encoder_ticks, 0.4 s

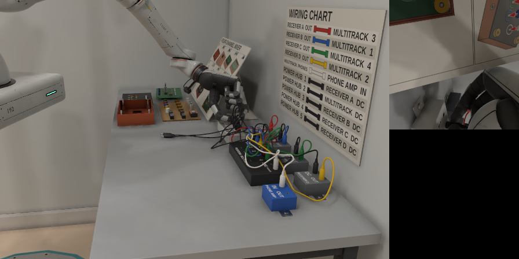R joints -53 68 69 -97 70 50, 643 406 44, 30 -70 -65, 93 36 4, 0, tips 22 55 154, 26 80 158, 9 64 89, -15 61 80, -31 59 72. Torso joints 590. Base. Camera 754 -726 422, -20 92 -34, 98 21 0
1440,2827,2832,949,2845,2618,0,22,55,154,26,80,158,9,64,89,-15,61,80,-31,59,72,590,0,0,2048

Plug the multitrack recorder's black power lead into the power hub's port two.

1440,2832,2827,954,2844,2612,0,22,53,154,26,81,158,9,64,89,-15,61,79,-31,59,73,589,0,0,2048
